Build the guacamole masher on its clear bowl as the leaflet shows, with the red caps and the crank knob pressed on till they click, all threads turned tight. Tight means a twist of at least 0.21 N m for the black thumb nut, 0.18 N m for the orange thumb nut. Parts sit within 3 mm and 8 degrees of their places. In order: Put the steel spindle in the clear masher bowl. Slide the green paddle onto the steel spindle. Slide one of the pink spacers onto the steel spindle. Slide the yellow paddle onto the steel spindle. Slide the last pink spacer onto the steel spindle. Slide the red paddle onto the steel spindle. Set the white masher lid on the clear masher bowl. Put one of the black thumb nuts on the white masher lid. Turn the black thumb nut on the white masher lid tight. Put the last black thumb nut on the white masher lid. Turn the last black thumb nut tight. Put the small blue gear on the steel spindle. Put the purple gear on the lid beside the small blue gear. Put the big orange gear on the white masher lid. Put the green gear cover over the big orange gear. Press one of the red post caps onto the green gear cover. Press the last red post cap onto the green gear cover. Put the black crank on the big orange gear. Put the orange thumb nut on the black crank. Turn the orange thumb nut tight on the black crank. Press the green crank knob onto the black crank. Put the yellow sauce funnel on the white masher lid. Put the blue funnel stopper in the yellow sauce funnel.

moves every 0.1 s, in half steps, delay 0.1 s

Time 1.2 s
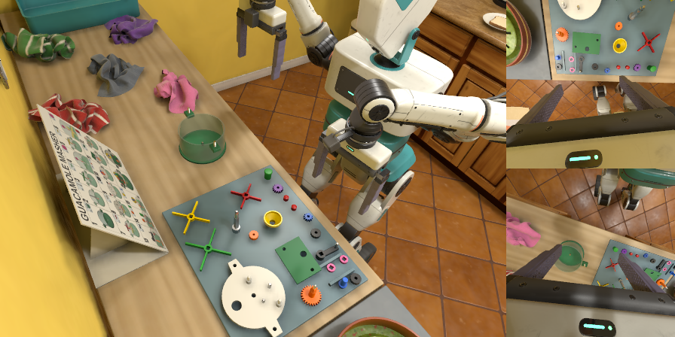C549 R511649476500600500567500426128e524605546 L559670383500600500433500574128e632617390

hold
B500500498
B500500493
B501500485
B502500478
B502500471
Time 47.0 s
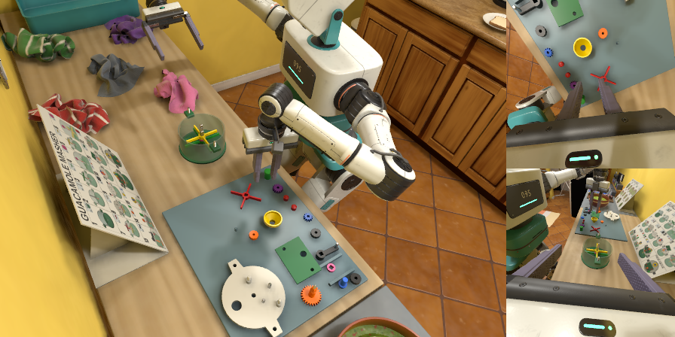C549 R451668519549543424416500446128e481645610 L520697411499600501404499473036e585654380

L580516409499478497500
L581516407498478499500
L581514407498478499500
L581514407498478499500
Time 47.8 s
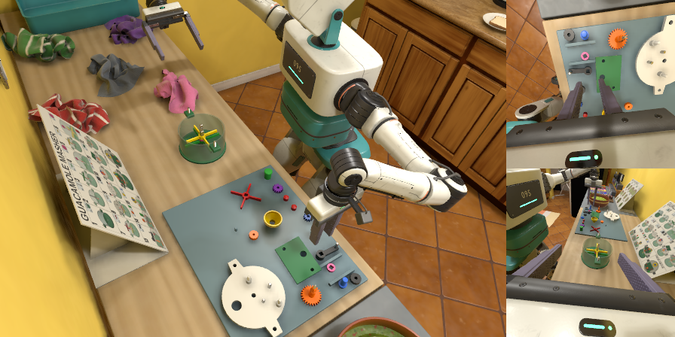C549 R451668519549543424416500446128e481645610 L555704370500600501418500443036e622668386

L533572459498490499500
L510568485e522510514
L499540497e508512506
L500512500e504506502
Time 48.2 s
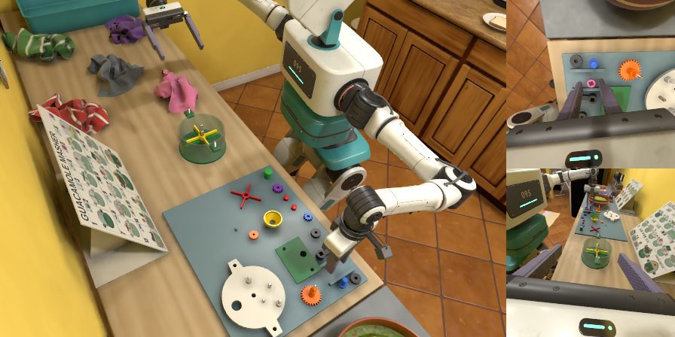C549 R451668519549543424416500446128e481645610 L564719360500600501423501437036e629671390

hold
hold
hold
hold
L497516501499500502500
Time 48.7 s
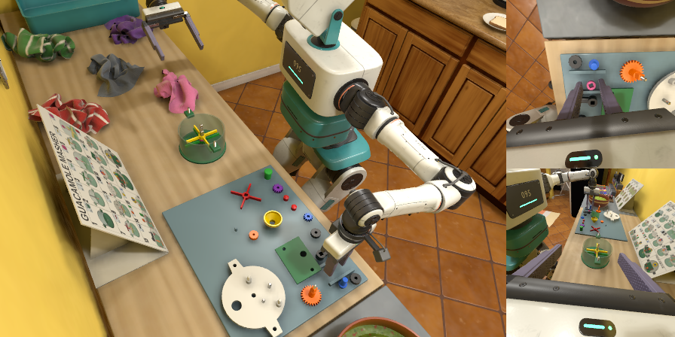C549 R451668519549543424416500446128e481645610 L564720360500600500423500437036e630672391

L497530501499500502464
L500522500
hold
hold
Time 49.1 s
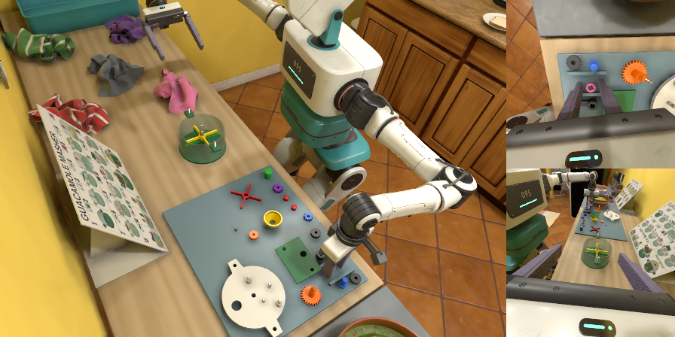C549 R451668519549543424416500446128e481645610 L564724360500600500423500437036e631672391

hold
hold
hold
hold
L499462502
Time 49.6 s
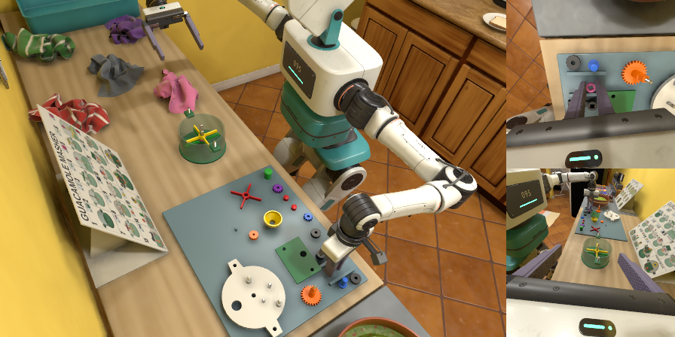C549 R451668519549543424416500446128e481645610 L564724360500600500423500437020e631672391

L491426509
L468420535500504500500
L445432561501508498500
L430452581501508498500
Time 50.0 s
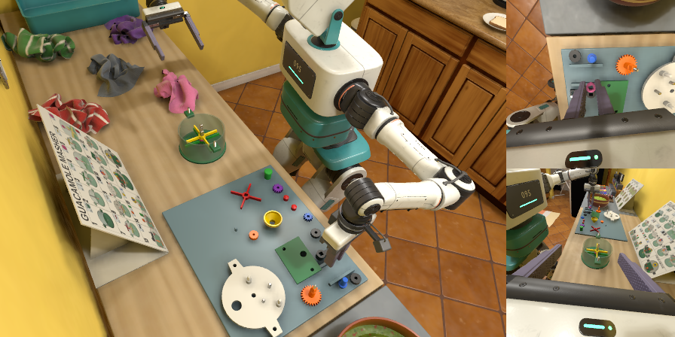C549 R451668519549543424416500446128e481645610 L560712363499600500422499438020e627670389

L424470589500510500500
L420478591502510501500
L419482593502510501500
L420482591502510501500e417468481
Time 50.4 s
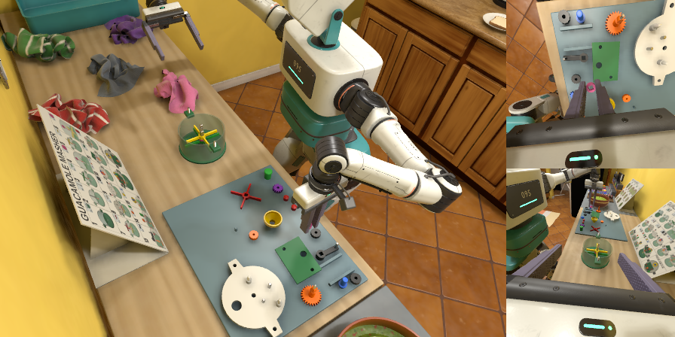C549 R451668519549543424416500446128e481645610 L544704382500600499418499443020e613666383

L420480591502510501500e413464485
L418480590502510501500e404460492
L418482590502510501500
L420480591502508501500
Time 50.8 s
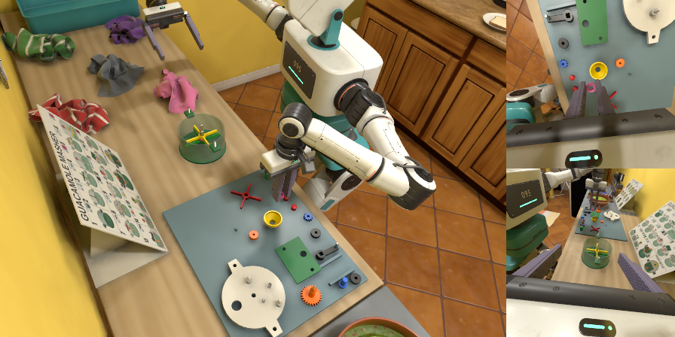C549 R451668519549543424416500446128e481645610 L527699403500600499413500450020e593658380

L420480591502508501500
L420480591502510501500
L418480590501510503500e399464537
L420480591501510503500e403464546
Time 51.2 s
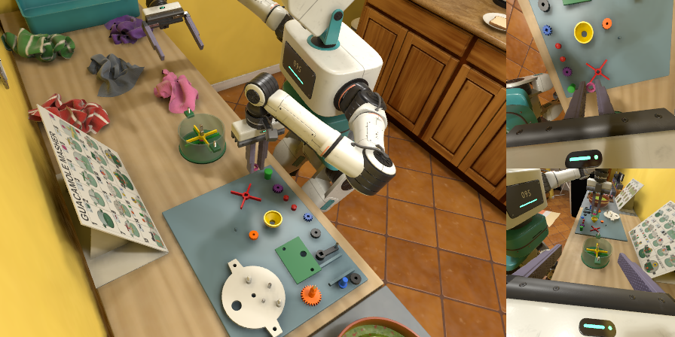C549 R451668519549543424416500446128e481645610 L509695423501600500410501456020e568650384

L421480589502510501500e405468556
L420480591502510501500e413458567
L420480591499510502500e421456576
L420480591499510502500e422468583
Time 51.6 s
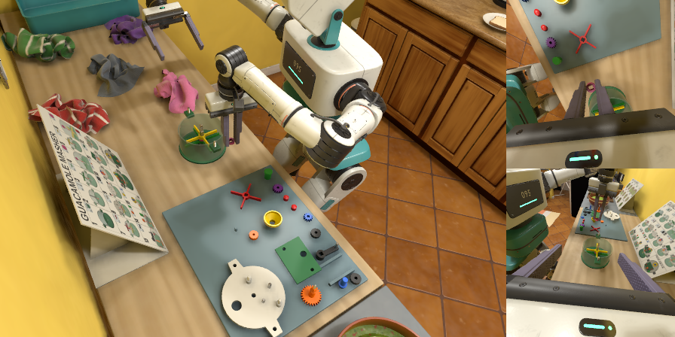C549 R451668519549543424416500446128e481645610 L491690443501600500407501463020e547641397

L419486589501510503500e426484585
L422508583501510503500e434498583
L431532574501508503500
L458554546
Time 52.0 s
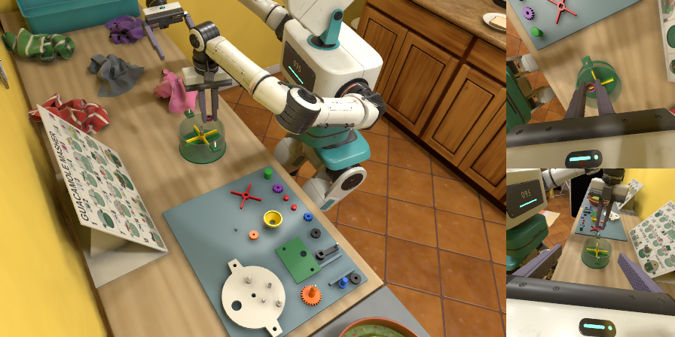C549 R451668519549543424416500446128e481645610 L474689463501600500405501470020e530637417

L484562514501502503500
L498542499
hold
hold
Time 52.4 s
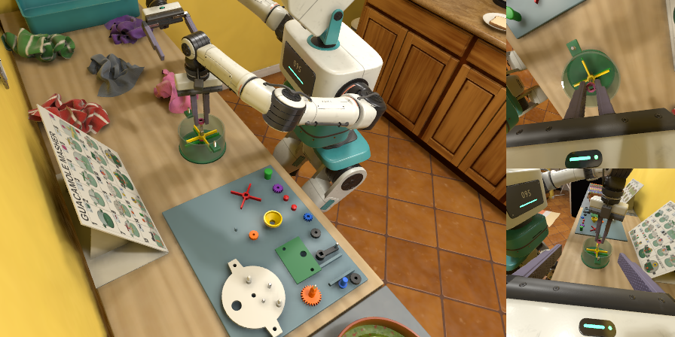C549 R451668519549543424416500446128e481645610 L469699470500600500404500472020e525642421

hold
L499506497500504500500
L497512496498506499500
L498522499
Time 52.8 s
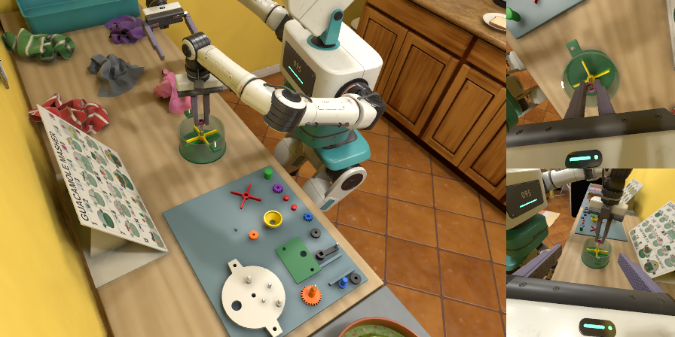C549 R451668519549543424416500446128e481645610 L469700470500600500404500473020e525642421

L500530500
L500542500
L501548498
L500540500
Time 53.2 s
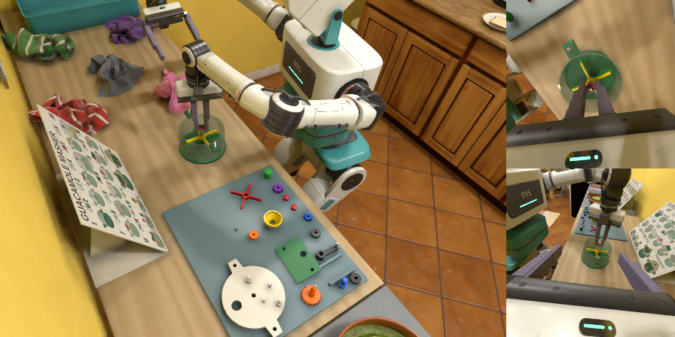C549 R451668519549543424416500446128e481645610 L469707469500600499403500475020e524646420

L500528500
L500514500
hold
hold
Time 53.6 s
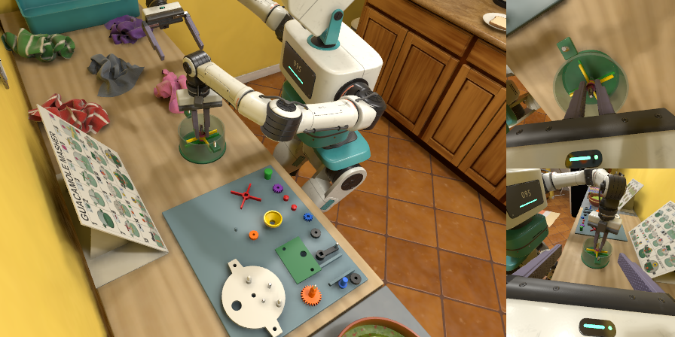C549 R451668519549543424416500446128e481645610 L469713470500600500403500475020e524649419

L501502498500500500512
hold
hold
hold
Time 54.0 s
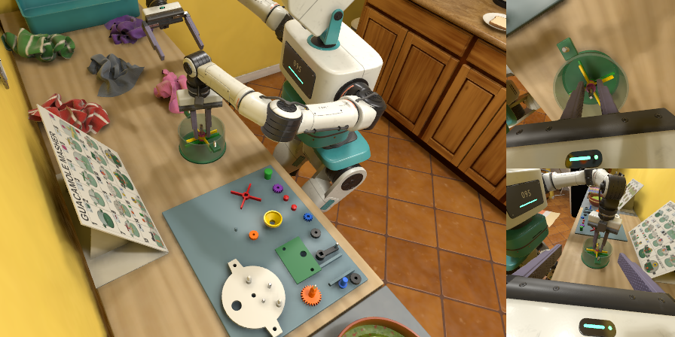C549 R451668519549543424416500446128e481645610 L469713469500600500403500475032e524649419

hold
hold
L499466502
L500428500
L502404496
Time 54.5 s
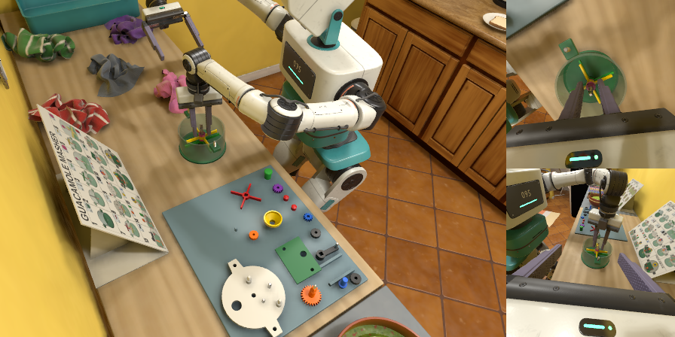C549 R451668519549543424416500446128e481645610 L469708469500600500403500474032e524647419

L509404487500498500500
L532442456500494500500
L553492426500490500512
L562526413501488498500e563510416
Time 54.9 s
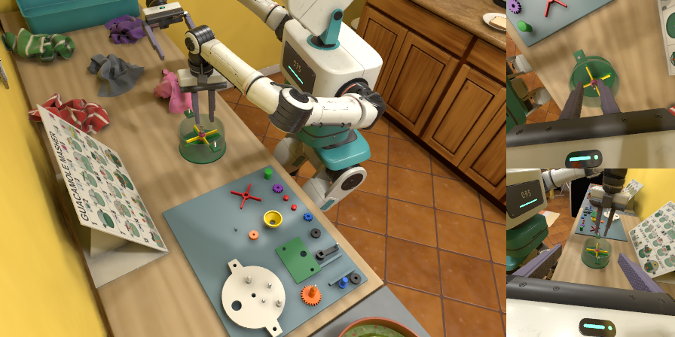C549 R451668520549542424416500446128e481645610 L474692463500600500404499472032e528640417

L561542415501488498500
L560548416501490498500
L560550416500490500500
L560548416498488499500
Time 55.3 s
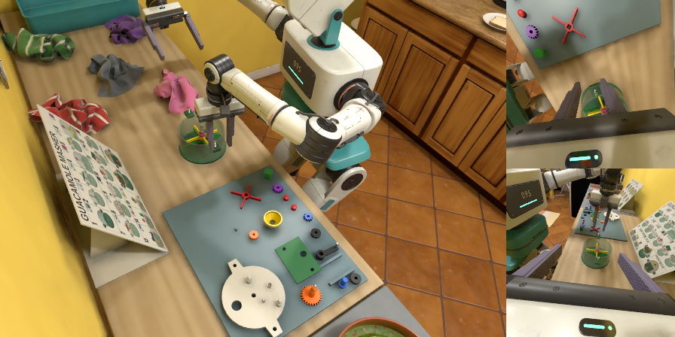C549 R451668519549542424416500446128e481645610 L487702444499600500407500463044e543644399

L561548419499488497500
L561550419501490498500
L558550420500490500500e587528460
L545546436498492499500
